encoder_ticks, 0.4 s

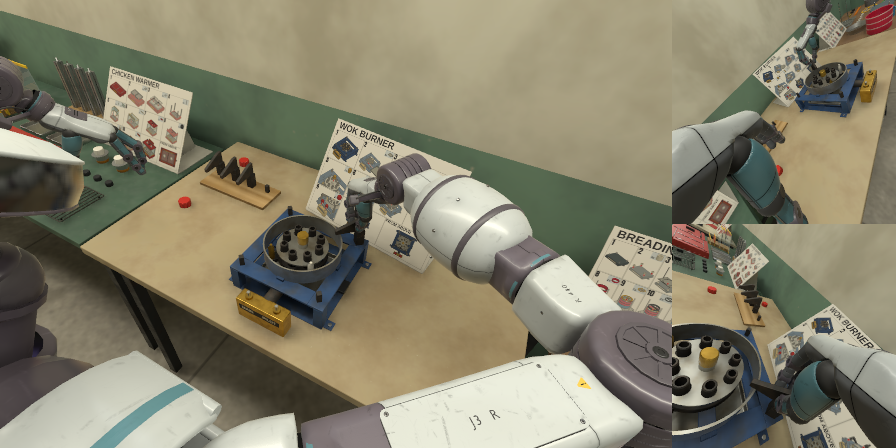R joints 125 52 -98 107 83 -46 14, 751 -117 152, 1 4 -100, 70 71 4, 5, tips 21 45 153, 33 71 154, 9 70 154. L joints 148 102 -104 129 98 -67 -8, 503 435 241, 1 1 -100, -81 58 0, 117, tips 22 10 153, 33 -128 154, 9 -128 155. Torso joints 391. Base. Camera 102 -351 768, 67 30 -68, 46 -88 6
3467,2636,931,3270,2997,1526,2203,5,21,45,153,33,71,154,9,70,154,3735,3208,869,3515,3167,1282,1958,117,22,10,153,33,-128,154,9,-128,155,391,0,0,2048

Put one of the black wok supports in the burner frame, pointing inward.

3480,2633,915,3268,3008,1528,2203,8,21,43,153,34,73,155,9,72,155,3702,3073,850,3401,3246,1331,1831,84,21,-9,153,33,-111,155,9,-111,154,390,0,0,2048
